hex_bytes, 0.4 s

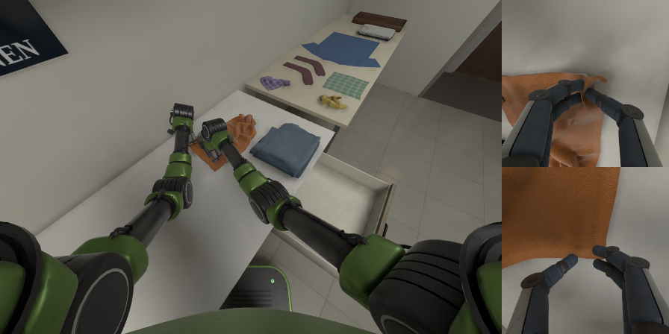R -191 691 543, 1 100 0, 78 -1 -62, 21, tips 0 -20 146, 12 19 146, -12 18 146. L -316 689 648, 0 100 0, -60 0 80, 0, tips 0 8 141, 12 -9 144, -12 -10 145. Base. Head 0 55. Camera 1552, 0 82 57, 100 0 0

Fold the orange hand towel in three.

7FE7F780F7FC7FE81AB488007B080180084D8008008518017F87F681E800800800FFF800800800800800800800800800800800800800800
